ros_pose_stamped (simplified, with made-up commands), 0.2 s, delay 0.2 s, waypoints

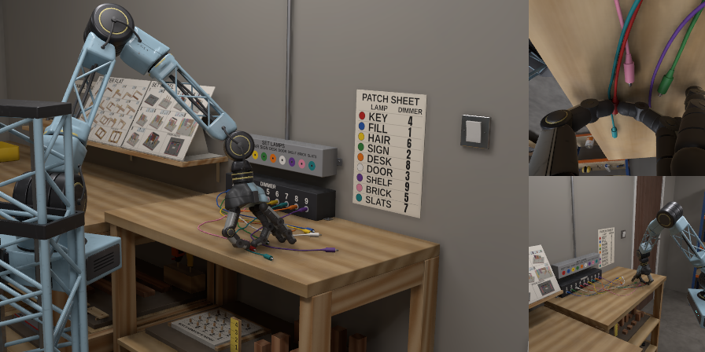R 459 -347 11, -13 -20 -97, 79 -62 3, 4, tips 0 -16 160, 30 115 165, 0 11 160, -30 112 167. Base. Camera -1297 -1089 573, 91 37 -19, 38 -93 1
pose: {position: {x: 0.4591, y: -0.3474, z: 0.0109}, orientation: {x: 0.894, y: 0.432, z: -0.101, w: 0.063}}
gripper: {position: 0.0039}
thumb: {thumb_x: 0.0000, thumb_y: -0.0165, thumb_z: 0.1595}
index: {index_x: 0.0303, index_y: 0.1154, index_z: 0.1648}
middle: {middle_x: 0.0000, middle_y: 0.0107, middle_z: 0.1602}
ring: {ring_x: -0.0303, ring_y: 0.1120, ring_z: 0.1669}
base: {forward: 0.0000, left: 0.0000, turn_left: 0.000}

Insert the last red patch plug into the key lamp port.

pose: {position: {x: 0.4601, y: -0.3502, z: 0.0194}, orientation: {x: 0.893, y: 0.431, z: -0.083, w: 0.102}}
gripper: {position: 0.0000}
thumb: {thumb_x: 0.0000, thumb_y: 0.0082, thumb_z: 0.1407}
index: {index_x: 0.0303, index_y: 0.1081, index_z: 0.1702}
middle: {middle_x: 0.0000, middle_y: -0.0235, middle_z: 0.1305}
ring: {ring_x: -0.0303, ring_y: 0.0989, ring_z: 0.1750}
base: {forward: -0.0002, left: 0.0000, turn_left: 0.001}
